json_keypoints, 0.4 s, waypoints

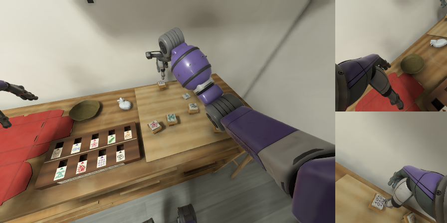R 706 -143 907, 10 -1 -100, 99 -3 10, 44, tips 16 16 125, 24 75 125, 6 75 126, -10 40 66. L 548 375 953, 0 0 -100, -99 17 0, 96, tips 15 12 123, 21 -106 124, 4 -106 125, -13 -107 122. Base. Head -16 50. Camera 181 -21 1230, 62 -18 -77, -28 -96 0
{"right": {"points": [693.8, -141.5, 1025.9, 674.1, -141.9, 903.4, 737.2, -144.0, 909.7], "thumb": [16.1, 16.5, 125.3], "index": [24.3, 74.7, 125.5], "middle": [6.4, 75.3, 125.5], "ring": [-10.0, 40.0, 65.7]}, "left": {"points": [548.7, 375.0, 1073.2, 491.3, 384.7, 953.3, 605.5, 364.8, 953.0], "thumb": [15.1, 12.0, 123.1], "index": [21.1, -105.7, 124.2], "middle": [4.0, -106.3, 125.3], "ring": [-12.5, -106.9, 121.6]}, "base": [0.0, 0.0, 0.000], "head": [-0.286, 0.874]}

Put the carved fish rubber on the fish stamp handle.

{"right": {"points": [592.2, -245.2, 977.5, 562.1, -253.7, 857.5, 622.4, -237.6, 857.4], "thumb": [15.0, 17.8, 124.7], "index": [24.3, 74.3, 125.5], "middle": [6.5, 75.9, 125.6], "ring": [-10.0, 40.0, 65.4]}, "left": {"points": [548.9, 374.3, 1073.2, 491.4, 384.1, 953.3, 605.7, 364.2, 953.0]}}
